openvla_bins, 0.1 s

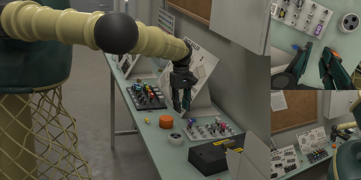R 189 67 1387, 6 94 33, -94 16 -29, 27. Camera 1532, 2 -92 -38

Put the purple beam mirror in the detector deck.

135 135 118 126 133 135 62
